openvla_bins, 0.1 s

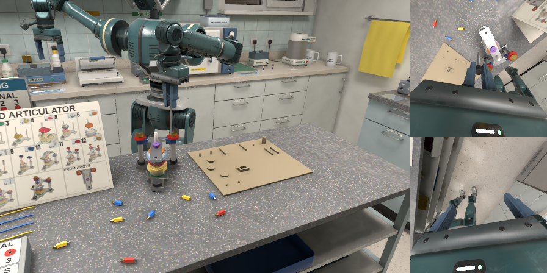R -657 -337 1271, -3 90 43, -92 -20 35, 110. L -108 -104 925, -3 90 44, -81 -28 52, 14. Base. Camera 600, 3 -90 -43

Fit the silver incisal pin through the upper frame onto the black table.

128 128 128 128 128 128 255 120 133 123 128 129 130 0 128 128 128
